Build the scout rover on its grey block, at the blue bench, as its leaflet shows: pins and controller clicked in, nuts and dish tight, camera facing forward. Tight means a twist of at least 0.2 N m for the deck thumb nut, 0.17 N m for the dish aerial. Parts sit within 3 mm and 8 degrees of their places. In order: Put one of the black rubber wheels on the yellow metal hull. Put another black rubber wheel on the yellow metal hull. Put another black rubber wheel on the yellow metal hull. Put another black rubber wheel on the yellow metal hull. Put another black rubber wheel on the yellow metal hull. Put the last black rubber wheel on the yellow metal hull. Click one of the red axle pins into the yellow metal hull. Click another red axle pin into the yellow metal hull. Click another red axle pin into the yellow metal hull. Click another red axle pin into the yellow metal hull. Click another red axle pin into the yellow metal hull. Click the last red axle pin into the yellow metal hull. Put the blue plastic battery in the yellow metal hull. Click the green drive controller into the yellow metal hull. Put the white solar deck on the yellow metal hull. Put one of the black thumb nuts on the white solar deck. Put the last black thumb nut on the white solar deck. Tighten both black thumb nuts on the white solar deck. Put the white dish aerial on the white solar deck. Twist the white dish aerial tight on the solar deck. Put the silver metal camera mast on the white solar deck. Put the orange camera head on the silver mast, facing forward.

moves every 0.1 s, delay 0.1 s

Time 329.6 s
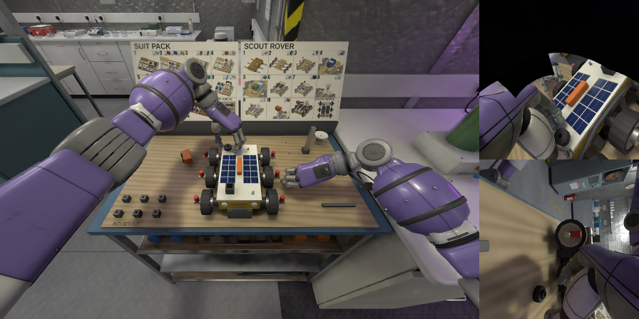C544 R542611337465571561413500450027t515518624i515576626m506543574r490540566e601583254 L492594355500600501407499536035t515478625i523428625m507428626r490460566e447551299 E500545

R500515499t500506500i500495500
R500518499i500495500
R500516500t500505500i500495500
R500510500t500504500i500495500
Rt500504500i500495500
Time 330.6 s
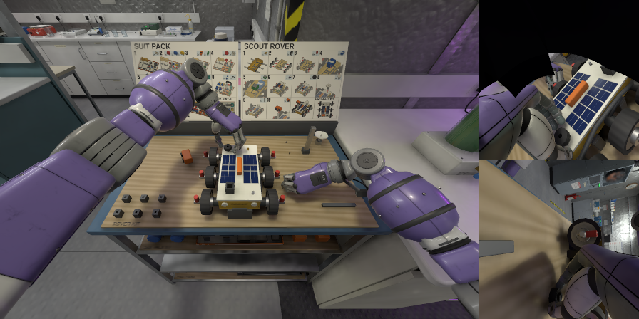C544 R542618337464570561413500450011t514529625i515566626m506543574r490540566e599585252 L492594355500600501407499536035t515478625i523428625m507428626r490460566e447551299 E500545

Rt501509497i502489496m500500498r500500497
Rt502515495i503484494m500500497
Rr500500497
Rt502516495m500500497r500500497
Rm500500497r500500497
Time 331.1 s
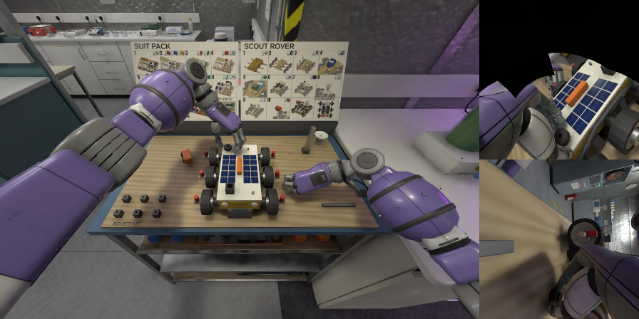C544 R542618337464570561413500450009t515529624i515563626m506544572r490540563e599585252 L492594355500600501407499536035t515478625i523428625m507428626r490460566e447551299 E500545

R500500500t501515496m500500497r500500497
R500495500
R500489499499501500500t502514496m500500497r500501497
R500488494496502501500t502511497i501489497m500500497
R500492487493503502500t501507498i500493498m500500497r500501498
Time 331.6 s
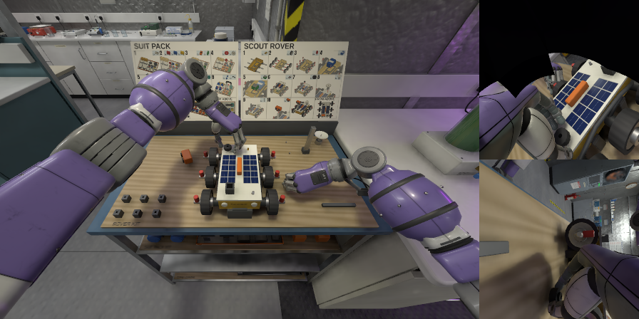C544 R542616337465571561413499451009t514529624i516563626m506544568r490541559e600585252 L492594355500600501407499536035t515478625i523428625m507428626r490460566e447551299 E500545

R500496483490505503500m500501498r500501499
R500496483487507503500
R499497486485508504500t501508498
R500498490484508504500i501492498
R500498494483508505500i501493498r500500501
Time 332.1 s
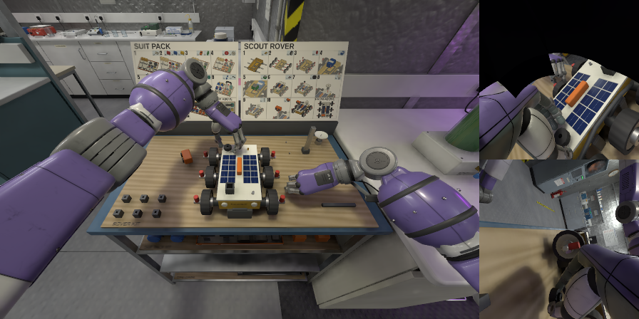C544 R542614329467580550409486461010t515529624i515563626m507545565r490542557e603583249 L492594355500600501407499536035t515478625i523428625m507428626r490460566e447551299 E500545

R500498496483509505500e502496503
R500498496483509505500
R500497497484508504500m500500501
R500498498484508504500
R500499499484508505500
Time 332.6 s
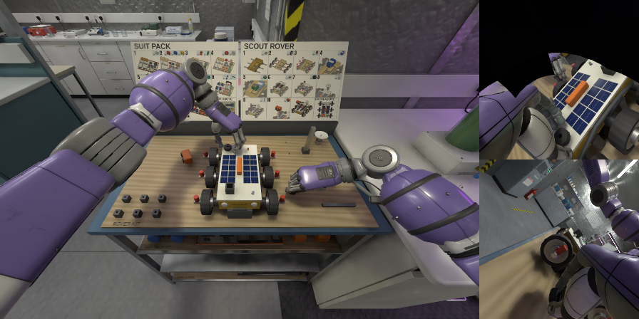C544 R542613325466589529406470483010t515529624i515563626m507545565r490542558e604582250 L492594355500600501407499536035t515478625i523428625m507428626r490460566e447551299 E500545

R500499499483509505500
R500498499483509504500
R501498500483509504500
R501499500484508505500
R500499500484508505500
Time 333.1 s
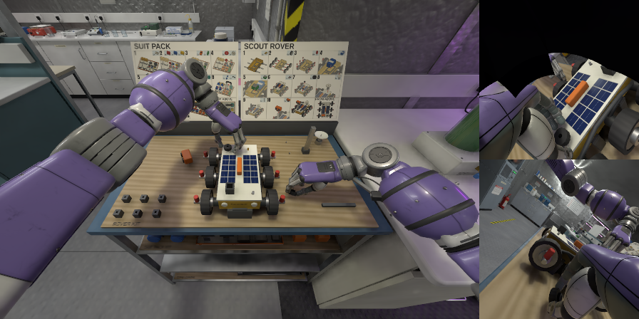C544 R542612324461592507408461509010t515529624i515564626m507545565r490542558e603582252 L492594355500600501407499536035t515478625i523428625m507428626r490460566e447551299 E500545

R500499501484509504500
R501499501484509504500
R501499501484509504500
R501499502484508504500
R501499503484508504500
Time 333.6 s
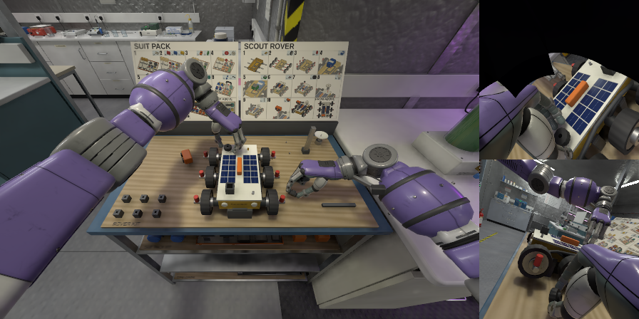C544 R542611323453587486415460535010t515529624i515564626m507545565r490542558e602582253 L492594355500600501407499536035t515478625i523428625m507428626r490460566e447551299 E500545

R501500503483509505500
R501500505483509505500
R501500509485508504500
R501500513486508504500
R500503515487507503500
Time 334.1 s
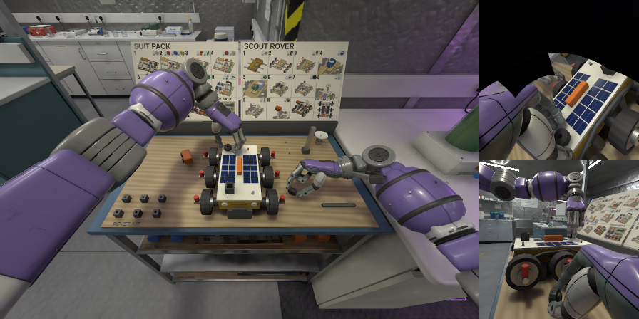C544 R542611325444577471425466557010t515529624i515564626m507545565r490542558e600582256 L492594355500600501407499536035t515478625i523428625m507428626r490460566e447551299 E500545

R500506515490505502500
R500511510495503501500e493499510
R500514503
R501512500
R500509500500500500500
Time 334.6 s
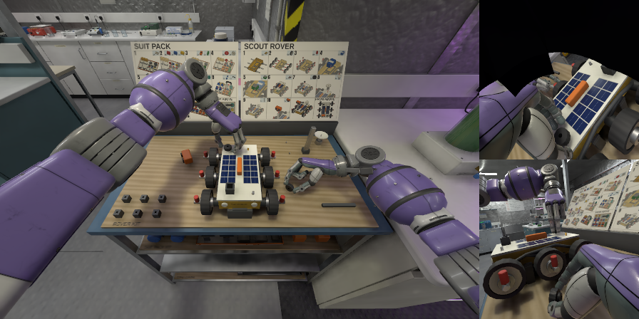C544 R542615331437569464432474569010t515529624i515564626m507545565r490542558e596582261 L492594355500600501407499536035t515478625i523428625m507428626r490460566e447551299 E500545

hold
R500501500
hold
hold
R508497500
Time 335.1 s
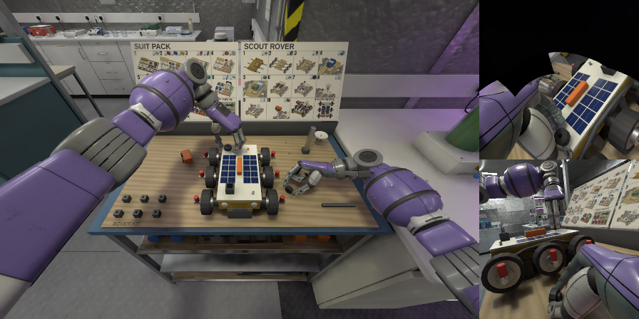C544 R542617331437569464432474569010t515529624i515564626m507545565r490542558e595583262 L492594355500600501407499536035t515478625i523428625m507428626r490460566e447551299 E500545

R517494501
R524495501
R525498501
R526500502
R523502502
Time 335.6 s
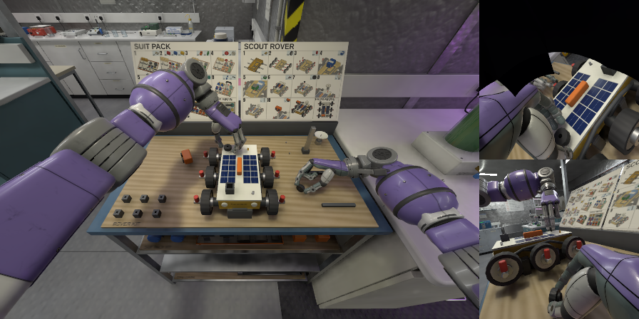C544 R552615331437569464432474569010t515529624i515564626m507545565r490542558e597581262 L492594355500600501407499536035t515478625i523428625m507428626r490460566e447551299 E500545

R517504501
R511505500
hold
R502501500
hold
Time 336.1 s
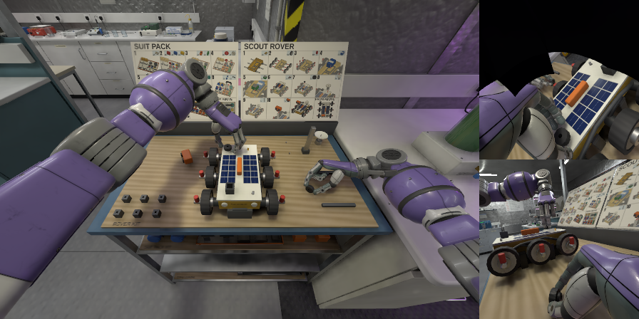C544 R559617332437569464432474569010t515529624i515564626m507545565r490542558e597579264 L492594355500600501407499536035t515478625i523428625m507428626r490460566e447551299 E500545

hold
Rt501506499i501494499
R500500500499500500500t500502500i500498500
Rt500499500i500501500
R499498500t500499500
R499496500t500498500i500502500
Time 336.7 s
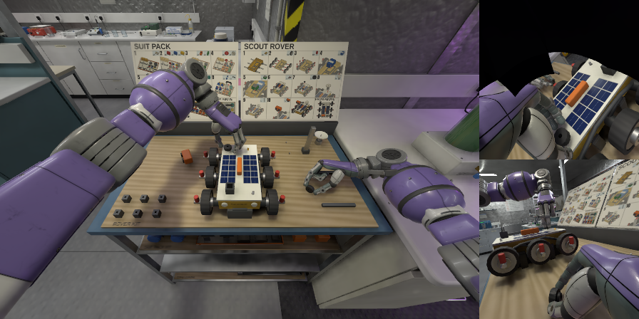C544 R559617332437568463432475569012t515528624i515565626m507545565r490542558e597579264 L492594355500600501407499536035t515478625i523428625m507428626r490460566e447551299 E500545

R500493500t500498500i500502500
R501490500502501498500t500494500i500506500m500500501r500500501
R500487500504502496500t500491500i500510500m500500502r500499504
R499488498507502494500m500497505r500499505
R498490497509503491500m500499507r500499505
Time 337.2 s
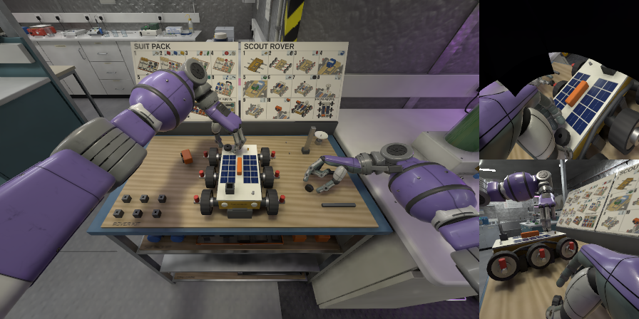C544 R559612332439572467432475569023t514520624i515573626m507545567r490541560e600578261 L492594355500600501407499536035t515478625i523428625m507428626r490460566e447551299 E500545

R498492497511504489500r500499504e520493479
R498492497513505488500
R498493497513505488500m500500502
R498493497514505487500r500500501
R498495497513505487500
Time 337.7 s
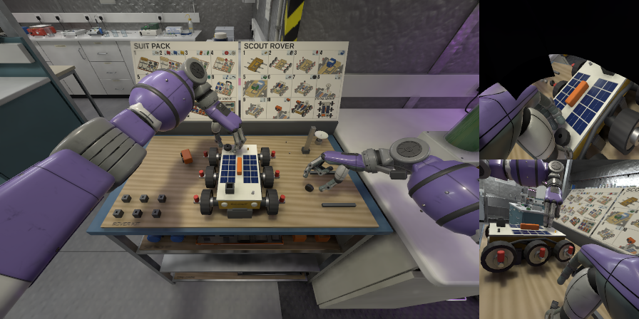C544 R559608331455589489432475569027t514518624i515576626m507543574r490540565e609574251 L492593355500600501407499536035t515478625i523428625m507428626r490460566e447551299 E500545

R498496497513505487500
R497496497513504487500
R497496497513504488500
R497496497514505488500
R497497497514505487500
